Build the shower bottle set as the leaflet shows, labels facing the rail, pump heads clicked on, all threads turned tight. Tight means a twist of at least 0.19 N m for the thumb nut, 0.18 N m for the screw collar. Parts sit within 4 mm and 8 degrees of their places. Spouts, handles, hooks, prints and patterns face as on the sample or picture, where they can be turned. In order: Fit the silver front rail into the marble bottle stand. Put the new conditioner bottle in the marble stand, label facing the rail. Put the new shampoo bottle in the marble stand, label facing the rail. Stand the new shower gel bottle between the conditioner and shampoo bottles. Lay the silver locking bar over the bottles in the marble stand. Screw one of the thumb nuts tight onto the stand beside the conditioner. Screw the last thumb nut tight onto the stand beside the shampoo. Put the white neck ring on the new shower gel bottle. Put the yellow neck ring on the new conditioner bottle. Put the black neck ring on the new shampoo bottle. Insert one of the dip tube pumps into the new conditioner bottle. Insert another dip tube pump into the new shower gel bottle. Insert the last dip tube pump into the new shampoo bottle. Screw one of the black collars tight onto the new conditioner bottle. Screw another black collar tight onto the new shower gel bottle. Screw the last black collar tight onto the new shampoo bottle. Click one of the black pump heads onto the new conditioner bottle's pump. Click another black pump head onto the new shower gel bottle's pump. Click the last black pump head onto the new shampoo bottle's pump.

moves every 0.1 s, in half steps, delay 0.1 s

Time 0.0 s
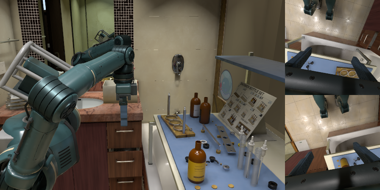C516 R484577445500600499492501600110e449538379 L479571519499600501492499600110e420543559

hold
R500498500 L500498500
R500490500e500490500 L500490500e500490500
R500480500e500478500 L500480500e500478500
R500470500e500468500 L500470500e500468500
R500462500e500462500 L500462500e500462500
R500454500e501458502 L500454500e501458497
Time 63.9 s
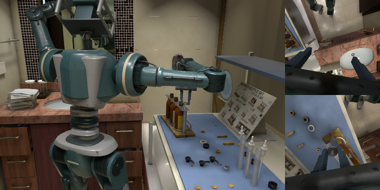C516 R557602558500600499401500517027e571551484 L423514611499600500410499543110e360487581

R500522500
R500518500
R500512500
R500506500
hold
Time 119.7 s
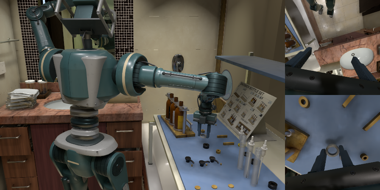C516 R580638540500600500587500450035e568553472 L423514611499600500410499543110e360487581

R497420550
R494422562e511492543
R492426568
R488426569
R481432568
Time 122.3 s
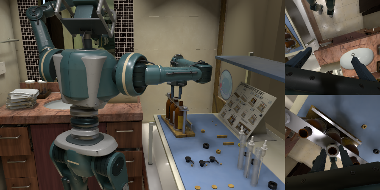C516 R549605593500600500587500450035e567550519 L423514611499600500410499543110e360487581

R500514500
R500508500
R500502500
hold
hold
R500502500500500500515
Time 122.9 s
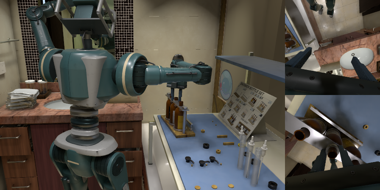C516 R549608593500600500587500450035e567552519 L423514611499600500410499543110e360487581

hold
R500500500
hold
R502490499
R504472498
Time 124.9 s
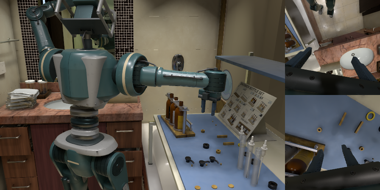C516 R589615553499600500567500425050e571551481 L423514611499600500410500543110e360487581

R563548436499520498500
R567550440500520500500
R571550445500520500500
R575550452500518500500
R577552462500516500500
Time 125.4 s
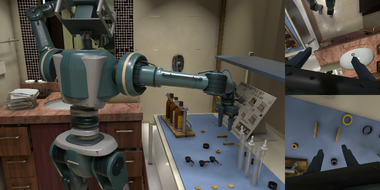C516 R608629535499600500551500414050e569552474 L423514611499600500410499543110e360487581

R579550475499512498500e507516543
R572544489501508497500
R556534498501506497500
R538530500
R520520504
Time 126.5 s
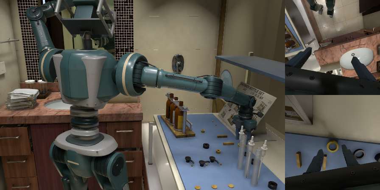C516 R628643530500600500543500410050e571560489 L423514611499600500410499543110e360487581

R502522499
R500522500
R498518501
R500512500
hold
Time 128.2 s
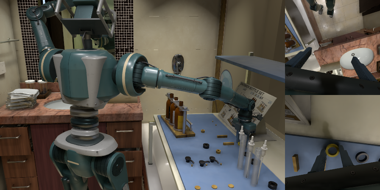C516 R627647530500600500544500410035e570562491 L423514611499600500410499543110e360487581

R450458525500494500500
R435450535500494500500
R427442538501492502500
R424438540501492502500
R425436539498494501500
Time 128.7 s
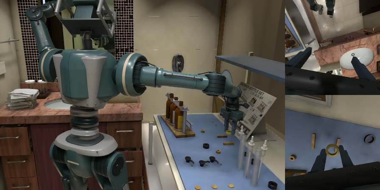C516 R612633539500600500550500413035e570554481 L423514611499600500410499543110e360487581

R427432538498492501500
R430428535501490502500
R431426532501490502500
R432426534499490503500
R430428535498488501500
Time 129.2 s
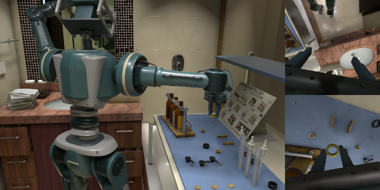C516 R592613549501600500557500418035e570551477 L423514611499600500410499543110e360487581

R425436539500484500500e505486524
R421448543501484502500e507486534
R414462548501484502500e507492543
R413476551498484501500e505498553
R415486550498484501500e503498558
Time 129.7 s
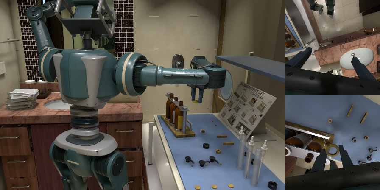C516 R571598562501600500568500427035e571548484 L423514611499600500410499543110e360487581

R423496547500486500500e500498557
R438504537501488502500e499500547
R461508525501490502500
R478508515500492500500
hold
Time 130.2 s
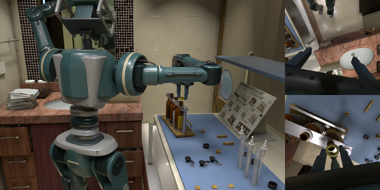C516 R554598572500600500576500435035e572547498 L423514611499600500410499543110e360487581

hold
hold
R502508499503500501500
R502516499
R502522499
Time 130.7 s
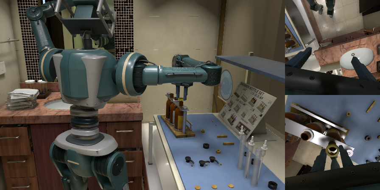C516 R554600573500600501577500436035e572548499 L423514611499600500410499543110e360487581

R500524500
R500526500
R500526500
R500522500
R500514500
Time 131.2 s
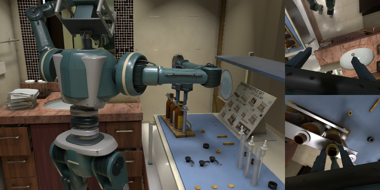C516 R554607573500600501577500436035e572550498 L423514611499600500410499543110e360487581

R500508500
hold
hold
R500500500499500498515
hold
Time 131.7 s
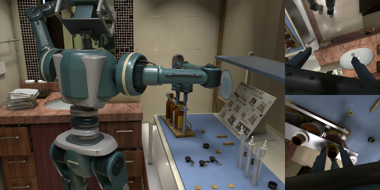C516 R554608572500600500577500436035e572551498 L423514611499600500410499543110e360487581

hold
R500500500
R502490499
R504472498
R510460493
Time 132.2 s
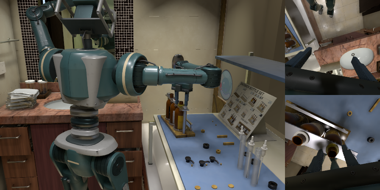C516 R554606572501600500577500436050e572550498 L423514611499600500410499543110e360487581

R519458484
R532466474
R548480465
R561496452
R572512440
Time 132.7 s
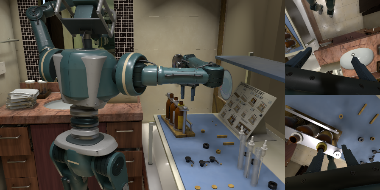C516 R563598566501600500577500436050e572548492 L423514611499600500410499543110e360487581

R577526433
R575536434
R574544435500500500500
R569546435
R568550433
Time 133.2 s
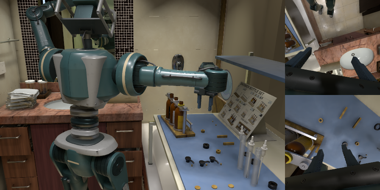C516 R583607547500600500577500436050e569549474 L423514611499600500410500543110e360487581

R566552434500500500500
R566554434
R567554436
R565554437
R567552440500500500500
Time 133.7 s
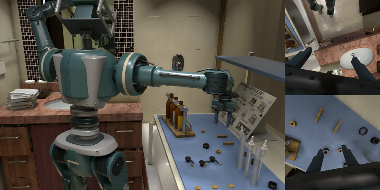C516 R601622528500600500577500436050e566548464 L423514611499600500410500543110e360487581

R570554441
R569554444
R568554447
R563550455
R548542467
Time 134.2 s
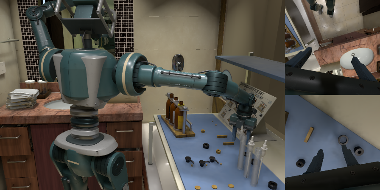C516 R620637512499600500577501436050e567550466 L423514611499600500410499543110e360487581

R532534479
R518522487
hold
hold
hold
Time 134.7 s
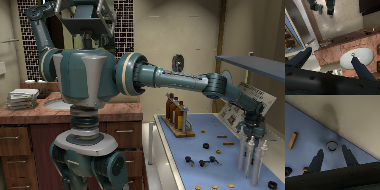C516 R626643507500600500577500436050e568554472 L423514611499600500410499543110e360487581

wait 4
R501500502
hold
hold
hold
R497508499
R497518499
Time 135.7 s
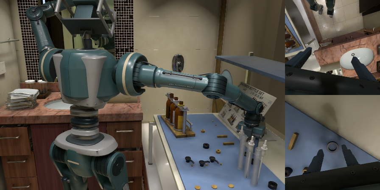C516 R626643508500600500577500436050e568554472 L423514611499600500410499543110e360487581

R499524498498500501500
R500524500
R500518500
R500512500
hold
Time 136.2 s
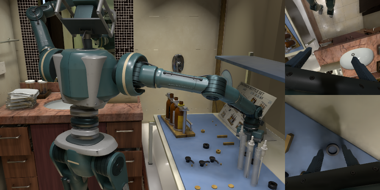C516 R625649507499600499577500436050e569556474 L423514611499600500410499543110e360487581

hold
hold
R500500500500500500482
hold
hold
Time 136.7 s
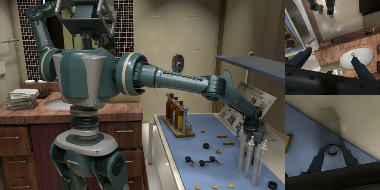C516 R625649507499600499577500436043e569557475 L423514611499600500410499543110e360487581

hold
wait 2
R500494500500500500496
R498482501
R490476511
R476476529
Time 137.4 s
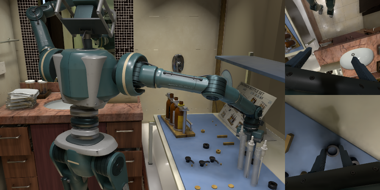C516 R625648507499600499577500436035e569556474 L423514611499600500410499543110e360487581

R463474544
R451468560
R443466568
R441462572
R441460573
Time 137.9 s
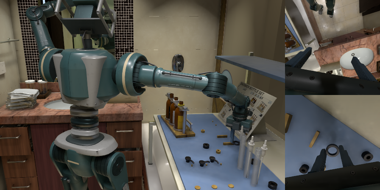C516 R615639521500600499577500436035e568553471 L423514611499600500410499543110e360487581

R443460573
R443458573
R443454573
R446452574
R448450573
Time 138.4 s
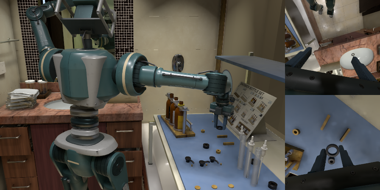C516 R599627542500600500577500436035e569552475 L423514611499600500410499543110e360487581

R449446570e508494545
R450444569
R449444572
R449448572
R448450573
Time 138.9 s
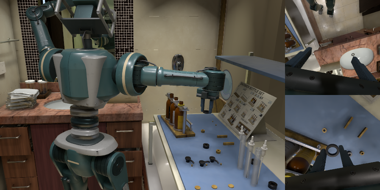C516 R586612562500600500577500436035e571552488 L423514611499600500410499543110e360487581

R448456573
R444462574
R439470577
R436476576e483490578
R434482577e478488581
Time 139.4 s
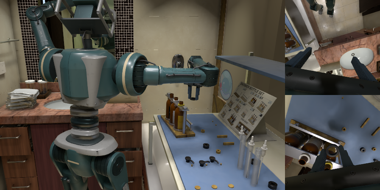C516 R571601583500600499577500436035e570550508 L423514611499600500410499543110e360487581

R433486575e473494579
R433492575e468492579
R436496571e464492574
R442500564e463500563
R453504550
